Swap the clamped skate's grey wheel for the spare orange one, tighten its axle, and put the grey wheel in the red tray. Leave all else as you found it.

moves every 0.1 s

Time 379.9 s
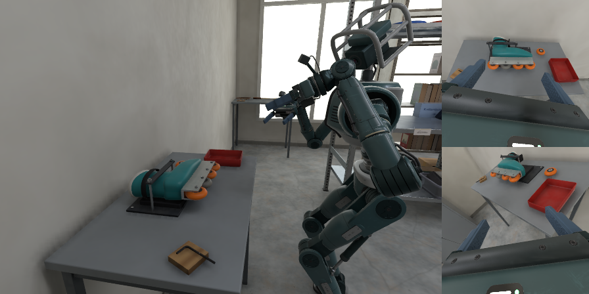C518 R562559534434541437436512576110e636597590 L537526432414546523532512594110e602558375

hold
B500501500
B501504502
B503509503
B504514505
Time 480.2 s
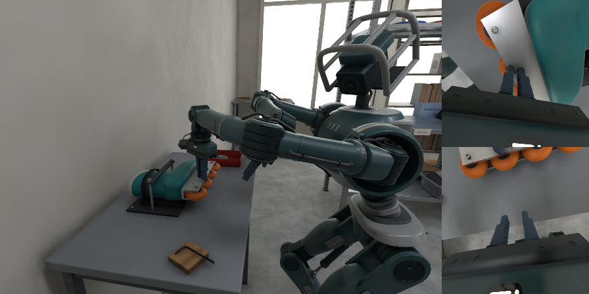C518 R520584427452587508515500599026e541529498 L483587434500600501439499580009e522534369

L499500500500555501500
L499500500500555501500
L499500500500555501500
L499500500500555501500e500501499
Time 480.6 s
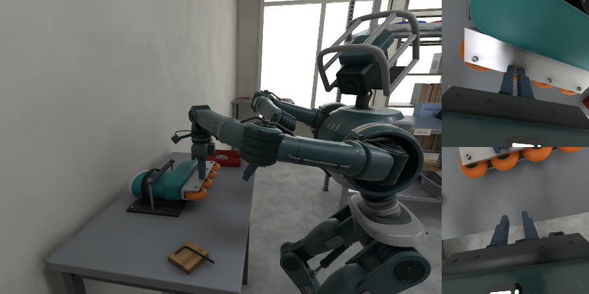C518 R520584427452587508515500599026e541529498 L483587434500600501518499598009e522536369

L499500501500555501500
L499500501500555501500
L499500501500555501500
L499500501500555501500
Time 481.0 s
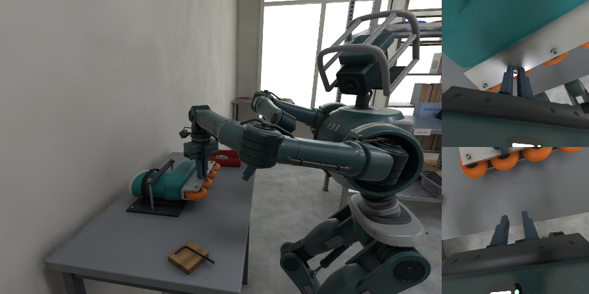C518 R520584427452587508515500599026e541529498 L483587434500600501585499553009e521537369

L499500501500555501500
L499500501500555501500
L499500501500555501500
L499500501500555501500
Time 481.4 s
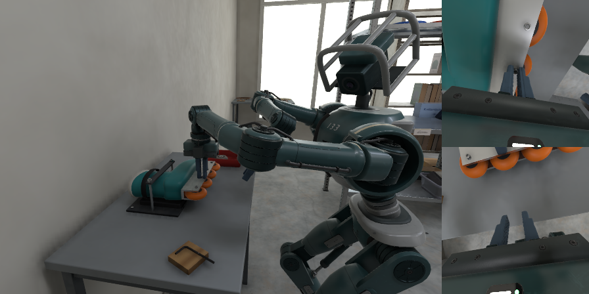C518 R520584427452587508515500599026e541529498 L483587434500600501596500473009e521539369

L500500501500555501500
L500500501500555501500
L500500501500555500500
L500500501500555500500
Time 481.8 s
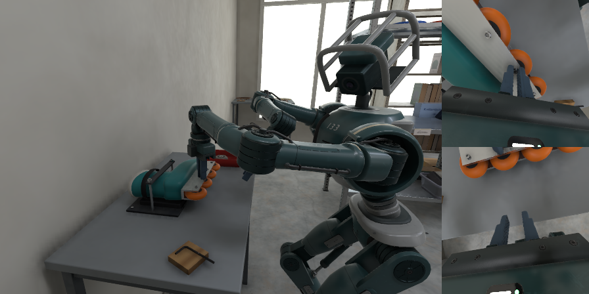C518 R520584427452587508515500599026e541529498 L483587434500600501545501411009e521540369

L500500501500555501500e500499500
L500500500500555501500
L500500500500555501500
L500500500499551501500
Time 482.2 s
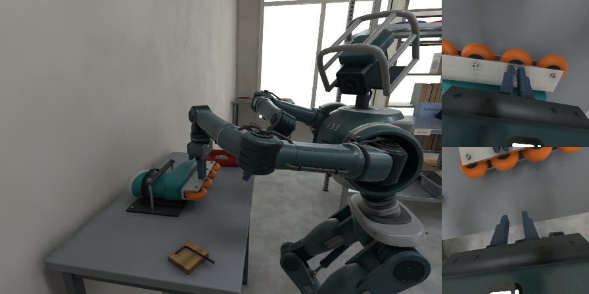C518 R520584427452587508515500599026e541529498 L483587434500600502465501406009e521541369

L500500500499532500500
L500500500500512500500
hold
hold
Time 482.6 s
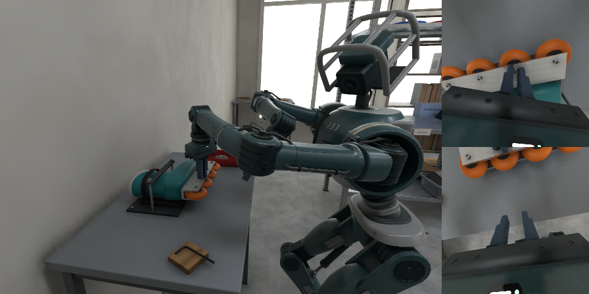C518 R520584427452587508515500599026e541529498 L483587434500600501440501420009e521541369

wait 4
L500501500
hold
hold
L500501500500477499510
L500501500500454499508
L500501500500445500500
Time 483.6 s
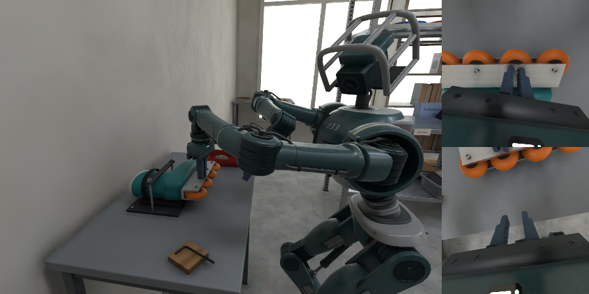C518 R520584427452587508515500599026e541529498 L483587434500600501469501405009e521541369

L500501500500445500500
L500501501501445499500
L500501501501445499500e501495500
L499500500500445500500
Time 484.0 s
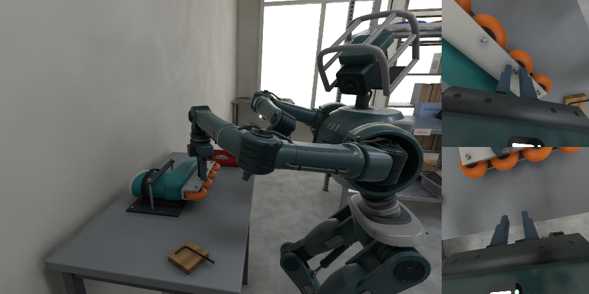C518 R520584427452587508515500599026e541529498 L483587435500600501550501413017e521540369

L500499500500445500500
L500500500501445500500
L500500500501445499500
L500500500501445499500
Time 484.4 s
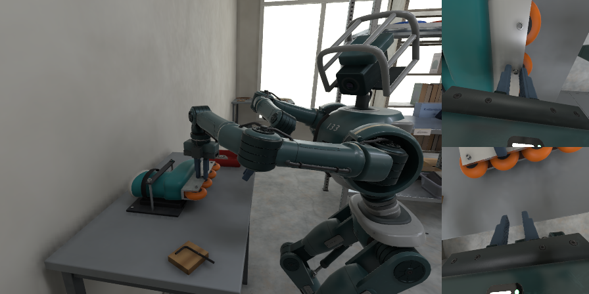C518 R520584427452587508515500599026e541529498 L483587434500600501598500479017e521539369

L500500500500445500500
L500499500500445500500
L500499500500445499500
L500500500500445499500e501494501
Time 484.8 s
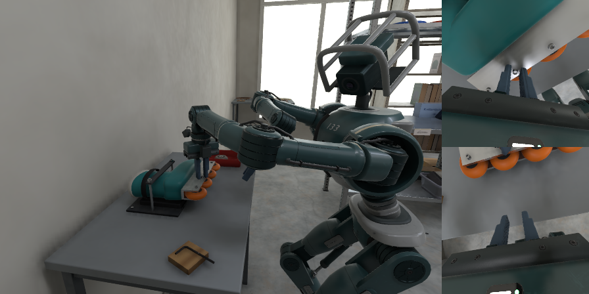C518 R520584427452587508515500599026e541529498 L483587435500600501582499558017e521538369

L500501500500445500500
L500500500500445500500
L500500500501445500500
L500500500501445500500
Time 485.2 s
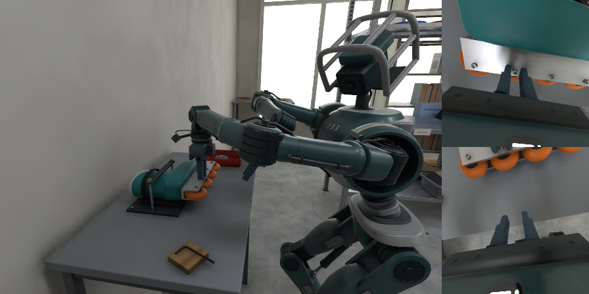C518 R520584427452587508515500599026e541529498 L483587435499600501513499599017e522536369

L500500500500445499500
L500500500500445499500
L500500500500446500500
L500500500501445500500e502492499
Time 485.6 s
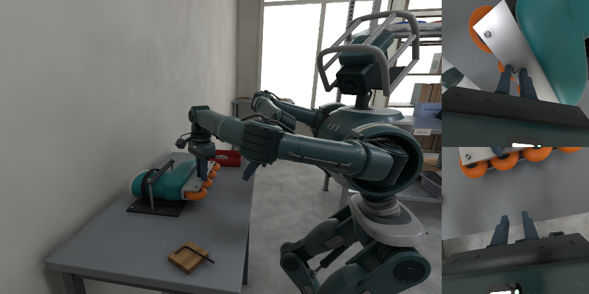C518 R520584427452587508515500599026e541529498 L483587434500600501436499576017e522534369

L500500500501445499500
L500500500500445499500
L500500500500449499500
L500499500500468500500
